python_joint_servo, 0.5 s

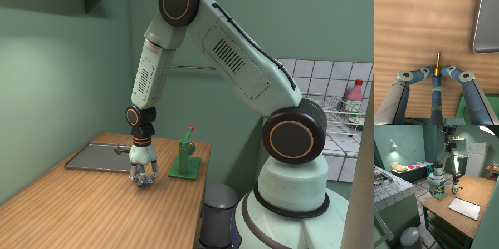R joints 21 36 116 7 23 92, 391 -159 837, -1 1 -100, -48 -88 0, 10, tips 0 -16 147, 13 10 147, -6 4 144. Torso joints 295. Base. Camera 137 503 1324, 15 -92 -36, -98 -17 4
arm.servo_j([0.369, 0.626, 2.028, 0.114, 0.396, 1.600])
arm.gripper.move(0.010)
arm.move_thumb(0.000, -0.016, 0.147)
arm.move_index(0.013, 0.010, 0.147)
arm.move_middle(-0.006, 0.004, 0.144)
torso.move(0.295)
base.move(0.000, 0.000, 0.000)

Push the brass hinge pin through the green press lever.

arm.servo_j([0.378, 0.523, 2.051, 0.107, 0.467, 1.600])
arm.gripper.move(0.000)
arm.move_thumb(0.000, -0.011, 0.145)
arm.move_index(0.009, 0.003, 0.144)
arm.move_middle(-0.006, 0.003, 0.144)
